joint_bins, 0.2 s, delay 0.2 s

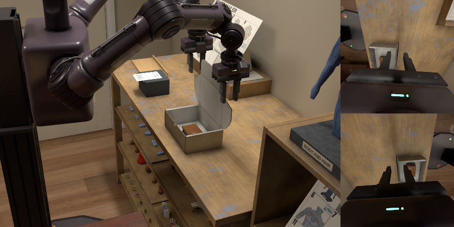R joints 132 13 -133 79 -66 44 -125, 570 -123 212, 3 0 -100, -99 -11 -3, 34. L joints 135 19 -132 88 -66 41 -112, 542 143 212, 2 1 -100, 100 9 2, 34. Torso joints 612. Base. Camera 63 -1281 829, 23 85 -48, 97 -25 1

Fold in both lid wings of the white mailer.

123 129 129 130 131 122 130 0 120 131 132 128 126 120 128 0 126 128 128 128
